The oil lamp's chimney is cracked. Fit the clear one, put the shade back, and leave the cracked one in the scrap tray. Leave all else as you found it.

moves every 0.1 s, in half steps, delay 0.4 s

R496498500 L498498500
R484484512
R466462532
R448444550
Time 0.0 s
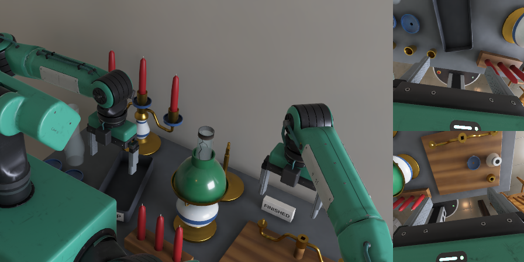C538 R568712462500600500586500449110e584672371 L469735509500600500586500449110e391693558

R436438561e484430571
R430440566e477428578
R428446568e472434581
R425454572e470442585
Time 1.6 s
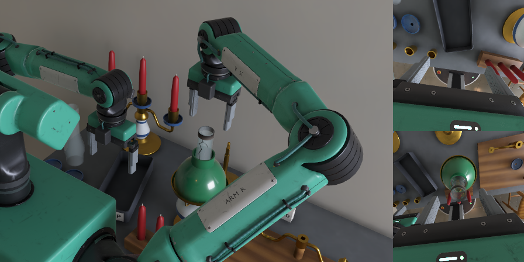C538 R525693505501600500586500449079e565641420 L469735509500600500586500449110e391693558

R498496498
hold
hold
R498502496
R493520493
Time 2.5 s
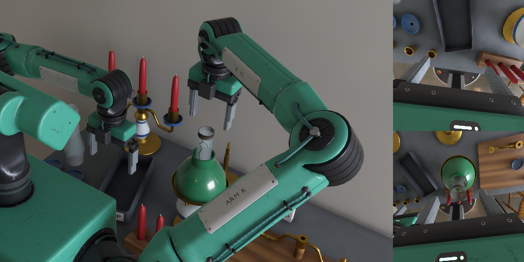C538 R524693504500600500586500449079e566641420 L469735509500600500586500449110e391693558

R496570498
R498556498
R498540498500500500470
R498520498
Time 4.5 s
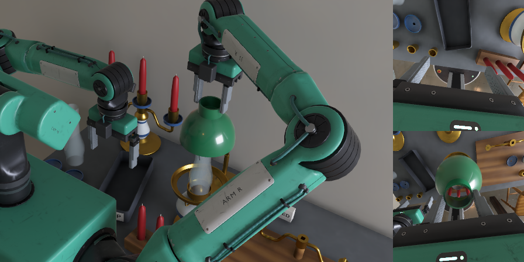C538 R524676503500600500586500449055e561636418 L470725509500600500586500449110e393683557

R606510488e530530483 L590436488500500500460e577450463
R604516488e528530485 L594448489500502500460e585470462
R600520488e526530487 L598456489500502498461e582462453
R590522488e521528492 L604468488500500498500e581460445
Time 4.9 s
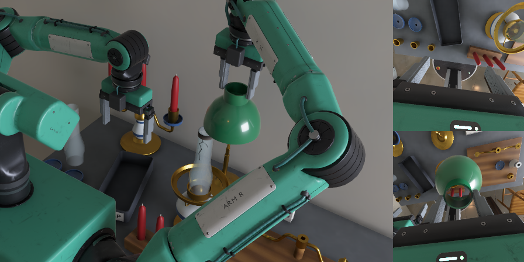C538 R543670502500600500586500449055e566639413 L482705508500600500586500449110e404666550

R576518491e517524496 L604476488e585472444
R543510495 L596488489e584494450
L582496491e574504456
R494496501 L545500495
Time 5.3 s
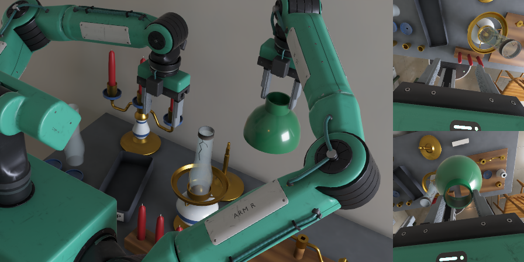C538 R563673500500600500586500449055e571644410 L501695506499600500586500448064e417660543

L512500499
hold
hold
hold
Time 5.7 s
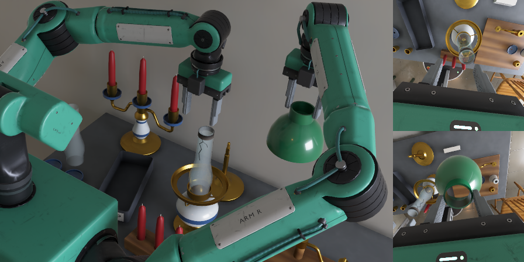C538 R574676499500600500586500449055e573647409 L524692504499600500586501449061e436656531

hold
L496498498
L494496497
L494496499
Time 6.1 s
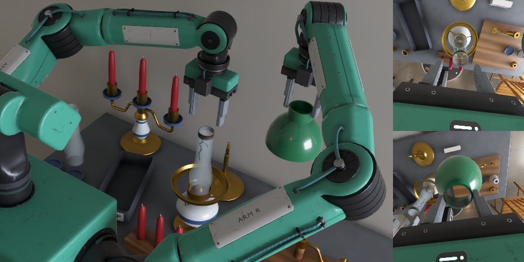C538 R573676499500600500586500449055e573647409 L524692504500600500586500449061e436657531

hold
hold
hold
L500526496
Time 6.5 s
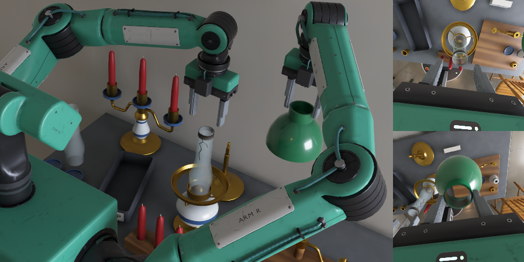C538 R573676499500600500586500449055e573647409 L524692504500600500586500449061e436657531

L503554494
L502576496
L500580500e506538517
L498570498e502532514
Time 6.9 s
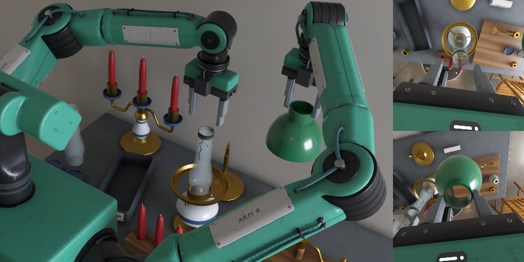C538 R573676499500600500586500449055e573647409 L524693504500600500586500449061e436657531

L498552498500500500470e503526510
L498528498
L498510500
hold
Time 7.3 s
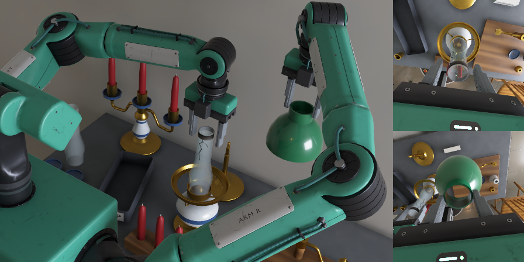C538 R573676499500600500586500449055e573647409 L525709503500600500586500449061e437663534

hold
L496500500500500500492
hold
hold
L498468500500500500490
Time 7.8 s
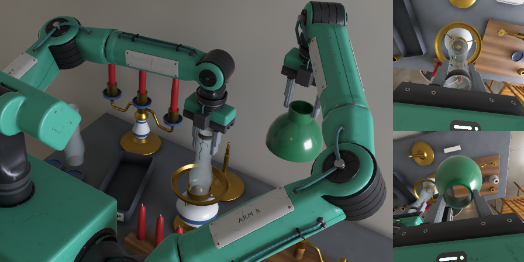C538 R573676499500600500586500449055e573647409 L525714503500600500586500448037e437667535

L496434502
L492402501
L481394506e488454482
L455418521e463464504
L429454538e438482529
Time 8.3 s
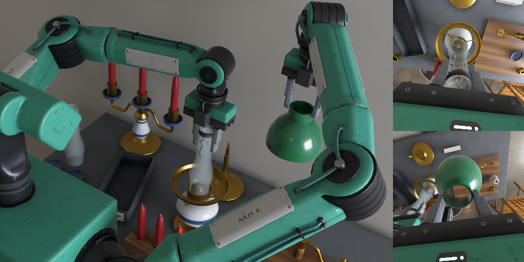C538 R573676499500600500586500449055e573647409 L525710503500600500586500449037e437666535

L411490552e420502547
L403512555e411516554
L401522555e407526554
L401524555e404526547
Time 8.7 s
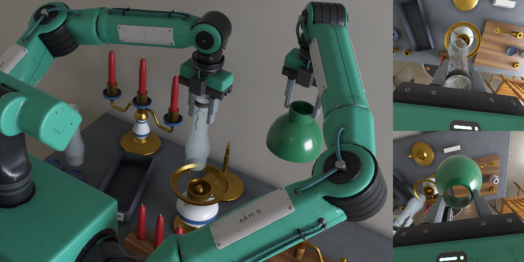C538 R573676499500600500586500449055e573647409 L517692508500600500586500449037e429656535

L401526553e403528541
L403534553e403532535
L412550548
L425568541
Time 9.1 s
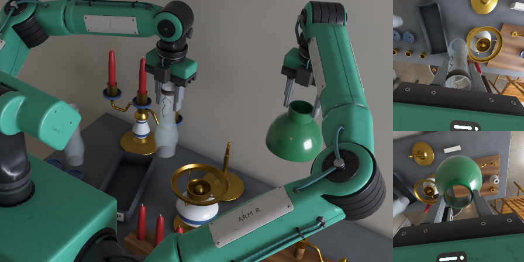C538 R573676499500600500586500449055e573647409 L497696520500600500586500448037e409660546

L446588530
L465598520
L483598508e482546514
L494584501
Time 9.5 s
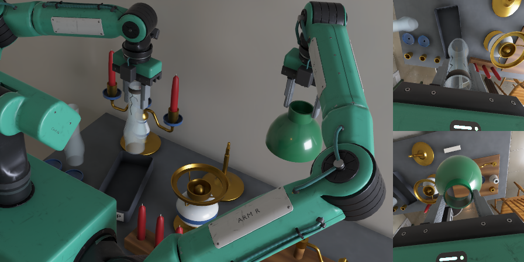C538 R573676499500600500586500449055e573647409 L478707530500600500586500448037e389668553

L498548498
L498516498
hold
hold
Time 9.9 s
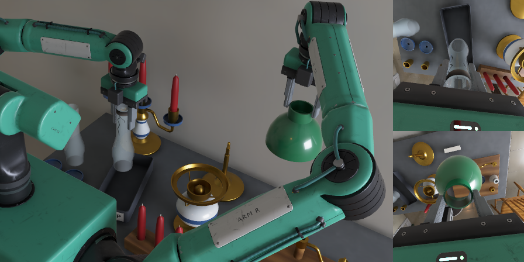C538 R573676499500600500586500449055e573647409 L474725533500600499586500448037e383677555

L500524500
L502552500502498498500
L500568500
L498562498500500500500
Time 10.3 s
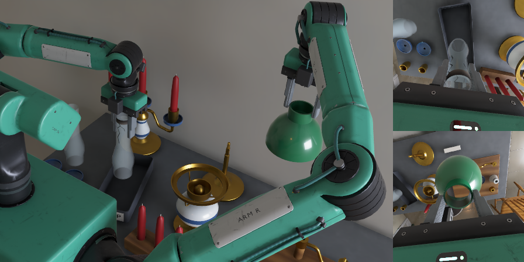C538 R573676499500600500586500449055e573647409 L474729532500600499586500448037e383680556

L496548498
L498530498
L498514500
hold
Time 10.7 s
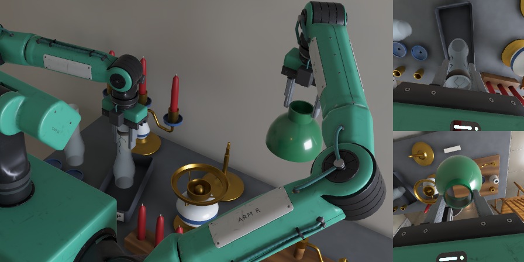C538 R573676499500600500586500449055e573647409 L474742533500600500586500449037e384686558

hold
hold
L498506498500500500524
hold
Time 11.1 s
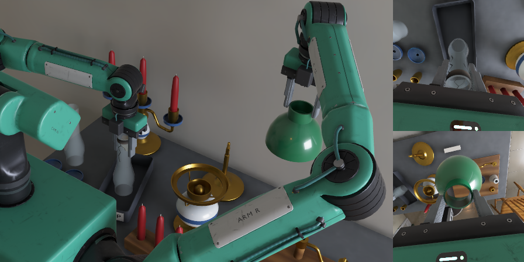C538 R573676499500600500586500449055e573647409 L474745533500600500586500449037e384688558

hold
hold
L498480500
L496448500e496470496
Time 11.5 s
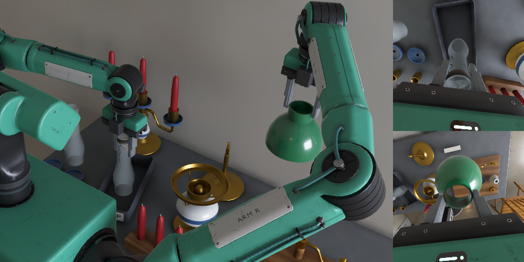C538 R573676499500600500586500449055e573647409 L474746532500600500586500449049e384688558

L496420500
L496402500
L483406508
L463422524
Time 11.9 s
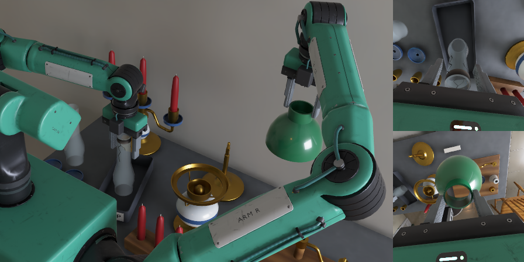C538 R573676499500600500586500449055e573647409 L474742533500600500586500449061e384686557

L441452541
L423486553e420506495
L415508558e412514492
L414514560
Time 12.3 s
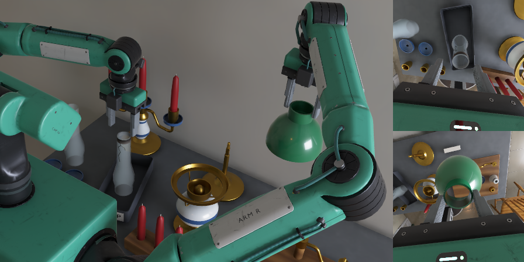C538 R573676499500600500586500449055e573647409 L471723535500600500586500449061e380678556

L417514559
L417514559
L421514555
L428514550
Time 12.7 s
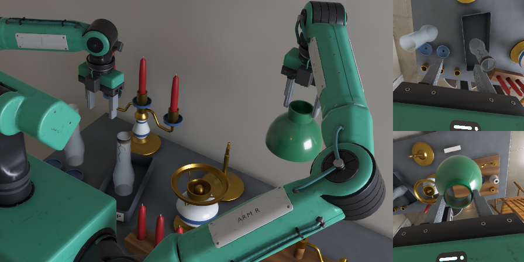C538 R573676499500600500586500449055e573647409 L454723547500600500586500449061e361681554

L447508536
L476502515
hold
hold
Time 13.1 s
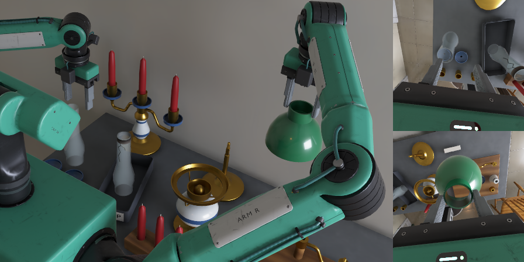C538 R573676499500600500586500449055e573647409 L439726558500600500586499449061e349685551

hold
hold
L498522498e500500500
L500548498
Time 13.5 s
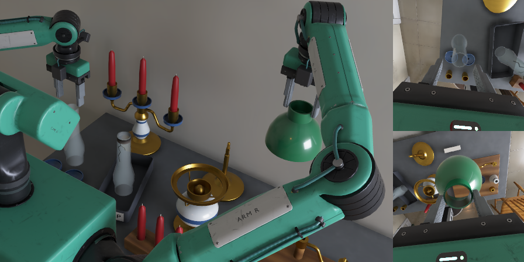C538 R573676499500600500586500449055e573647409 L435727562500600500586500449061e343688549

L502566498
L502572498
L502564498
L500546498502500500469
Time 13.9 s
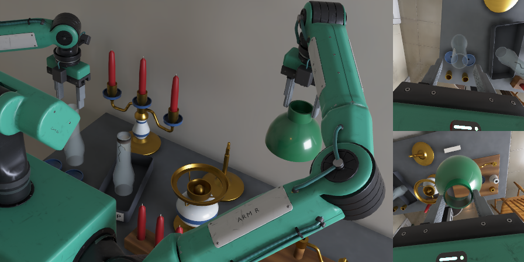C538 R573676499500600500586500449055e573647409 L435730561500600500586500449061e343688549

L500524498
hold
hold
hold
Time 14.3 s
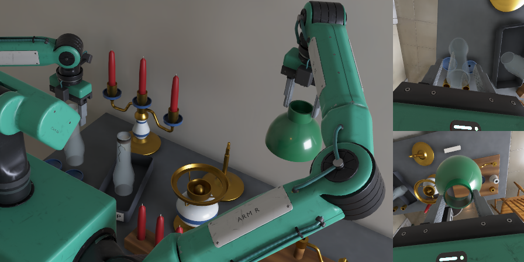C538 R573676499500600500586500449055e573647409 L435745561500600500586500448056e342694549

L500500500498500500492
hold
hold
hold
L498470496500500498490
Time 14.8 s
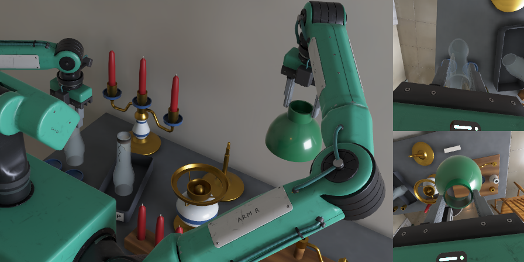C538 R573676499500600500586500449055e573647409 L435746561500600501586500448037e342694549

L498438496
L498410498e508466499
L498396498e514458500
L498388496e516458500
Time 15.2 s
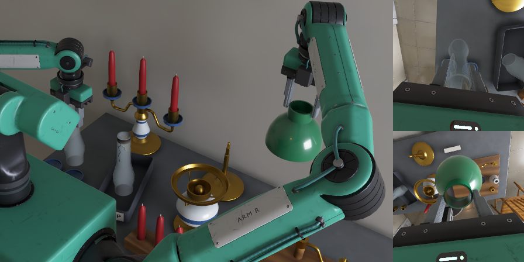C538 R573676499500600500586500449055e573647409 L435746562500600500586500449037e343694549

L498388496e518460500
L500390496e520454498
L505392495e523448497
L516394488e529430491
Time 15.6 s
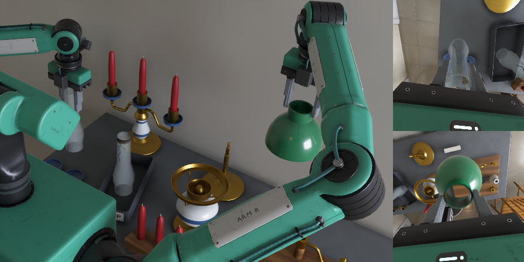C538 R573676499500600500586500449055e573647409 L435730562500600500586500449037e343688549

L529400477e536416486
L549416463e550420488
L566438453e562424487
L581464445e571440492
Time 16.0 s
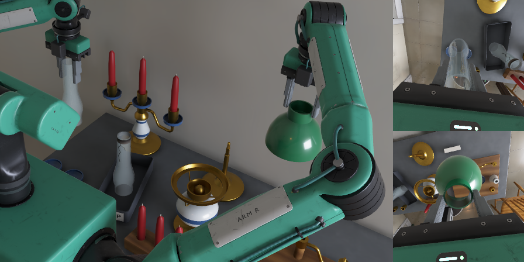C538 R573676499500600500586500449055e573647409 L436704561500600500586500449037e348674548

L587482442e579456497
L588498440e582470502
L588504440e585476500
L588506438e587480498
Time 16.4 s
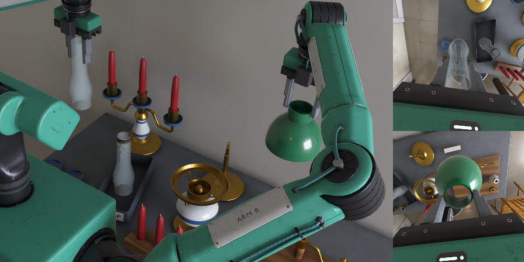C538 R573676499500600500586500449055e573647409 L445689555500600500586500449037e356661545

L588506440e589484494
L588506440e592484491
L588506440e592486487
L588504438500502498500e593488481
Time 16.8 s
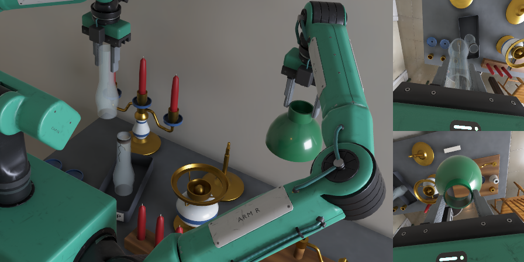C538 R573676499500600500586500449055e573647409 L467688541500600500586500449037e378651545

L586504440e593492477
L586506440e594494473
L586506440e594496469
L586506440e595500463
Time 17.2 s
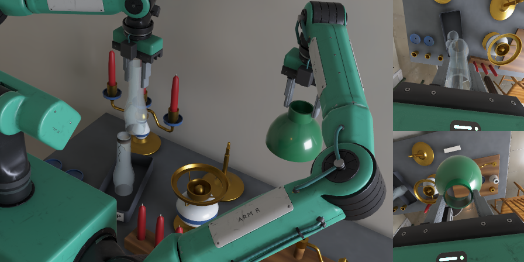C538 R573676499500600500586500449055e573647409 L486690528500600500586500449037e397648541

L585508442e593504461
L581522443e589512462
L573538448e580520467
L548558465e556528482
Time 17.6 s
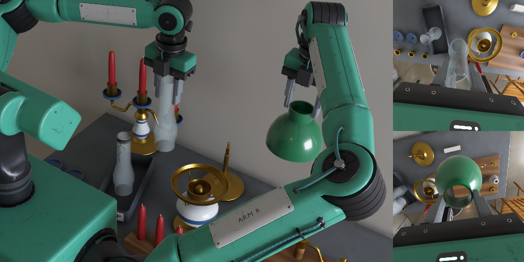C538 R573676499500600500586500449055e573647409 L506691516500600501586500448037e417646535

L524564483e532530500
L505542495e515522506
Le508510503
L496498498
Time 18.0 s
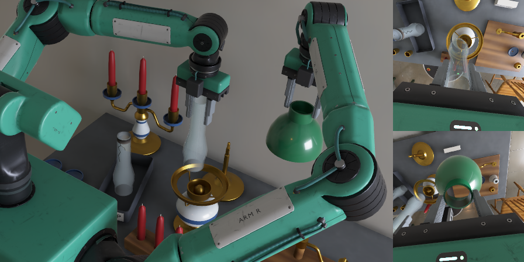C538 R573676499500600500586500449055e573647409 L521696505500600501586500448037e431648529

hold
L498502500
L496514504
L494526503498500502500
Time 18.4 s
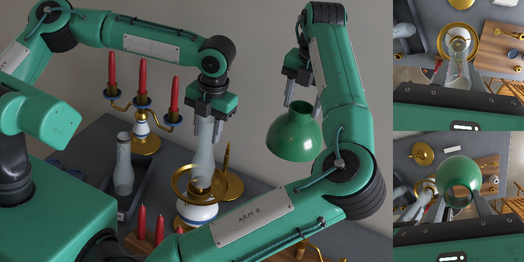C538 R573676499500600500586500449055e573647409 L525706503500600501586500448037e434652529

L494528501
L496522500
L496518500
L496516500
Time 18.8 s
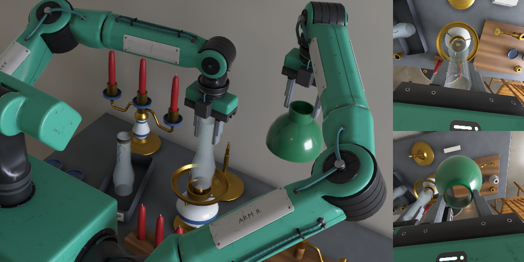C538 R573676499500600500586500449055e573647409 L525707503500600501586500448037e435653529

L496508500
hold
hold
hold
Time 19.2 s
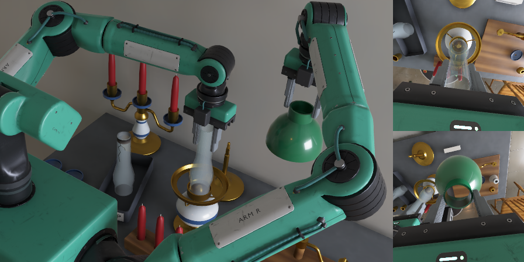C538 R573676499500600500586500449055e573647409 L525713504499600500586500448037e435656531

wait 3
L496498500500498498524
hold
L496498500500500500500
hold
L496480498e501490492
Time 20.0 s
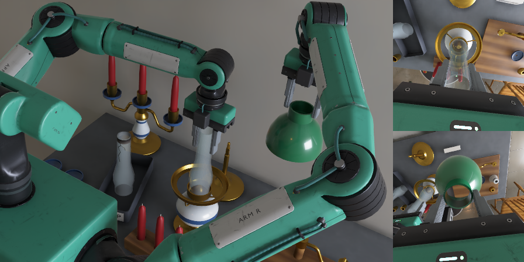C538 R573676499500600500586500449055e573647409 L525714504500600500586500448041e435656531

L496448498e498476486
L494418499e496468481
L492404499e496468479
L476406501e484468486
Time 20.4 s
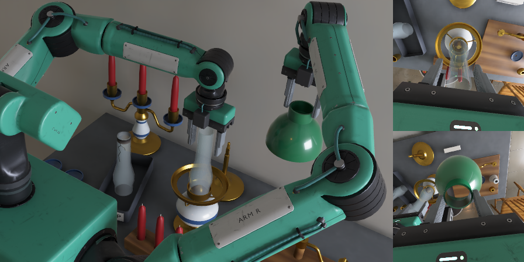C538 R573676499500600500586500449055e573647409 L525714504500600500586500449061e435656531

L449422502e462468502
R480492502 L423450505e437476521
R451484504 L405482507e421486535
R423478507 L394502510500500500540e413496540
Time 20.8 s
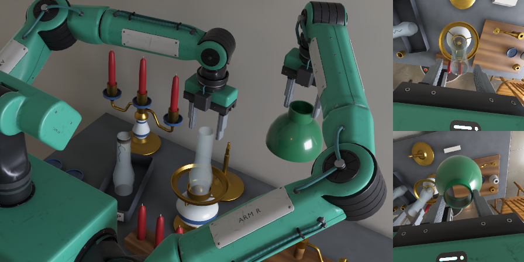C538 R573676499500600500586500449055e573647409 L524697504500600500586500449061e432648527

R402472509 L392510509500500500540e409502538
R394472508 L392512507500500500540e409506534
R392474507 L393512505500500500524e410508532
R392478507 L399510506e412510526
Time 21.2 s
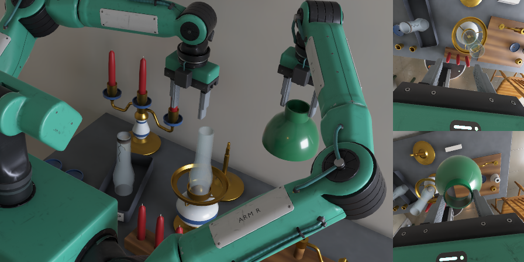C538 R567675500500600500586500449055e571645410 L507689505500600500586500449061e415643533

R390482509 L409510507
R396490510e468474530 L435508504
R406494509e468476529 L470504502
R433498504e477484521
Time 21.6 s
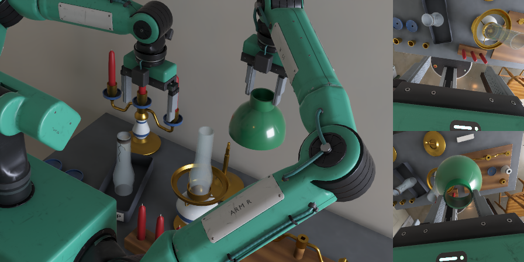C538 R545670501501600500586499449055e565638414 L485691506501600500586499449110e395644539

R470498498e489494511 L500498498502500502500
L500498496
hold
hold
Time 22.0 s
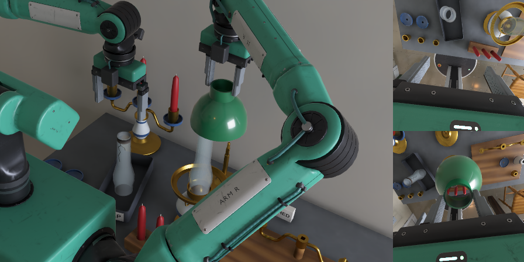C538 R524669503501600500586499449055e559633419 L474693508501600500586499449110e387646541

hold
R498522500
R498548498
R498568496e520522502
